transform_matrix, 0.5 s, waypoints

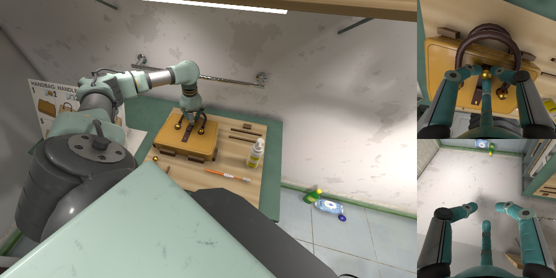R 478 -298 425, 60 13 -79, -4 99 13, 38, tips 0 -27 147, 23 13 146, -23 13 146. L 451 485 91, 0 0 -100, 95 -30 0, 19, tips 0 16 146, 16 -8 147, -15 -9 146. Base. Head 42 53. Camera 80 51 695, 44 40 -80, 67 -74 0
right matrix: -0.798 -0.044 0.601 0.478 0.044 0.990 0.132 -0.298 -0.601 0.132 -0.788 0.425; gripper: 0.038; thumb: 0.000 -0.027 0.147; index: 0.023 0.013 0.146; middle: -0.023 0.013 0.146
left matrix: 0.298 0.954 -0.002 0.451 0.954 -0.298 0.003 0.485 0.002 -0.003 -1.000 0.091; gripper: 0.019; thumb: 0.000 0.016 0.146; index: 0.016 -0.008 0.147; middle: -0.015 -0.009 0.146
base: 0.000 0.000 0.000
head: 0.736 0.924

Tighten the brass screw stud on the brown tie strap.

right matrix: -0.798 -0.044 0.601 0.478 0.045 0.990 0.133 -0.298 -0.601 0.133 -0.788 0.425; gripper: 0.037; thumb: 0.000 -0.028 0.147; index: 0.023 0.013 0.147; middle: -0.023 0.014 0.147
left matrix: -0.340 0.940 -0.005 0.451 0.940 0.340 0.000 0.485 0.002 -0.004 -1.000 0.097; gripper: 0.025; thumb: 0.000 0.020 0.146; index: 0.018 -0.010 0.147; middle: -0.018 -0.010 0.147
base: 0.000 0.000 -0.001
head: 0.734 0.924
